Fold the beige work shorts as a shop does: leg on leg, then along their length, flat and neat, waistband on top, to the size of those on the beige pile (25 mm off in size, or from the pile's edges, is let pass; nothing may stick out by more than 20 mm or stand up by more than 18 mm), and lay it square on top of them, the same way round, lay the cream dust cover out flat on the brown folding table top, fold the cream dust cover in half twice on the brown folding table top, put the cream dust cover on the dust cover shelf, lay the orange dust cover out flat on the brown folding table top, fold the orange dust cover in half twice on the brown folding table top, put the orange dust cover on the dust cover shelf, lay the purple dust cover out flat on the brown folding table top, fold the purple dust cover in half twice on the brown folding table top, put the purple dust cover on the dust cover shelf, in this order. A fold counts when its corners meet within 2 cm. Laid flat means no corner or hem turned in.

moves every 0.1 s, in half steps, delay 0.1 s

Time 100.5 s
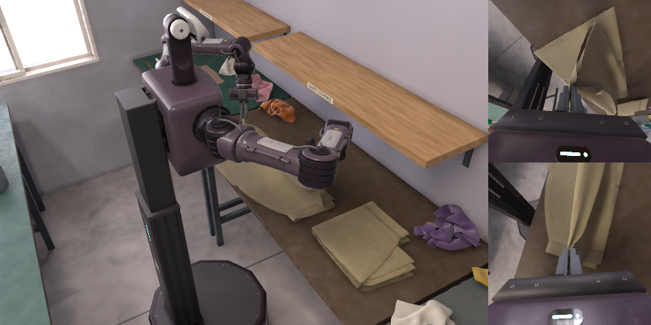C536 R541764571467590528565500576003e536678486 L484748657491590456598500480004e419680705

R483522489495482493500 L469536486510534498500e523488503
R483526489495482493500 L471536487511534497500e525490499
R482524491495482493500 L472536488509532496500e523488498
R482524491495482493500 L474538489509532496500e524488501
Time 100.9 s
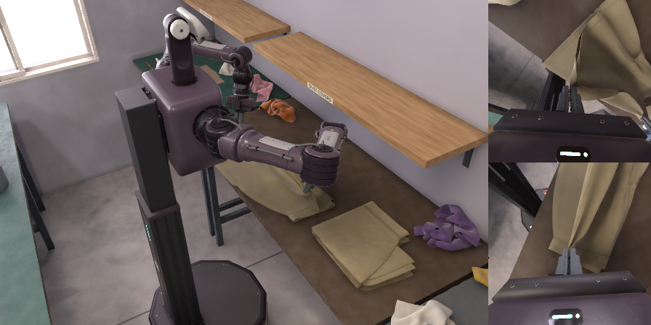C536 R537770569469593520554500584003e538679489 L478756654483593466589500455004e423677705

R485526490496484494500 L475542492509534496500e530494499
R485528490497484492500 L478544491506534496500e534492499
R487528491497484492500 L479546492505534496500e535490498
R488528492496484494500 L479550492505534494500e532500498
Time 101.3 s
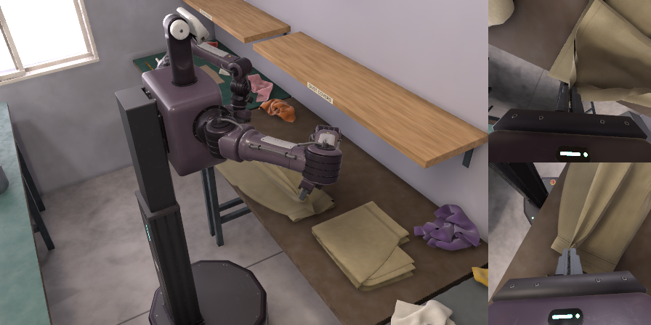C536 R534776567472595514543500590003e539680492 L473766652479595476575500434004e429675705

R488530492496486494500 L481552493505534494500
R488528492497486492500 L483548494505532496500
R491520495498490495500 L488536496505524496500
R493514496499494497500 L493522496504514497500
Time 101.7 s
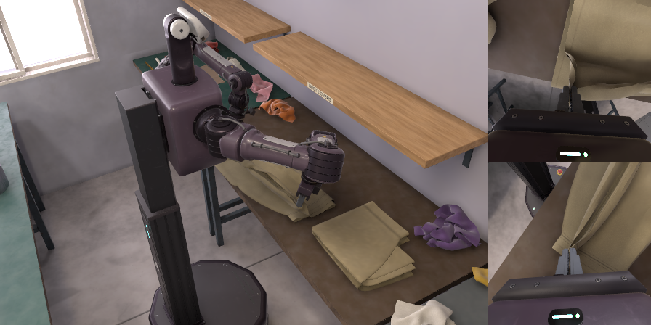C536 R532783566475596509533500594003e541682494 L469777650478596484556500417004e436678704

L495510497501506498500
hold
hold
hold
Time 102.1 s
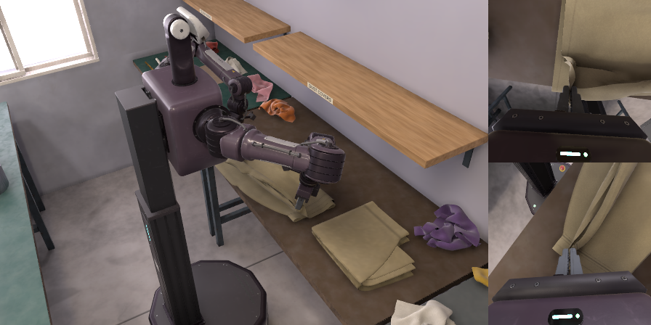C536 R531784566475597508531500595003e541682495 L469780650478597486553500415004e436679704

hold
R502492501500502500500 L504488502498496499500
R505486503503504499500 L509474505495490497500
R512478504506508501500 L514460507491482495500
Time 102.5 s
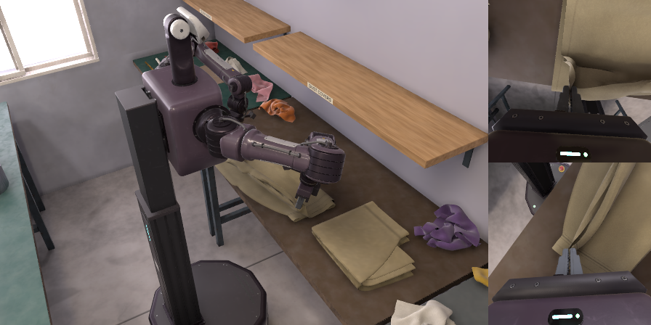C536 R532783566475596510533499594003e541682494 L470777650480596483556497417004e433678705

R515472505508512502500 L520450510490478493500
R516470508509512500500 L523446512490476493500
R516470508509512500500 L527448514488474492500
R519470507509514500500 L530450515488474492500
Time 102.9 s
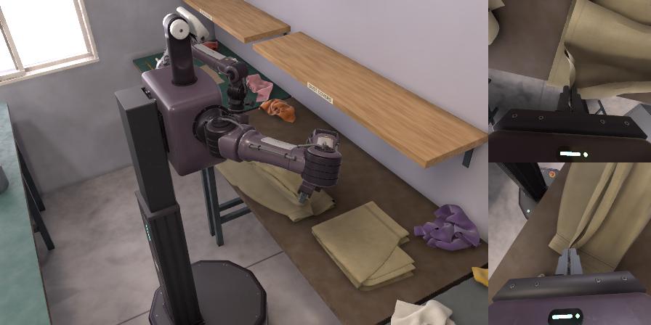C536 R536776568476595519542493591003e537681489 L475766653490596472570487430004e420676705

R521470508509514500500 L530452515490474493500
R521472508512514499500 L530454515490472493500
R522474509513514497500 L534454517491472491500
R522474509512516495500 L536456518493472487500
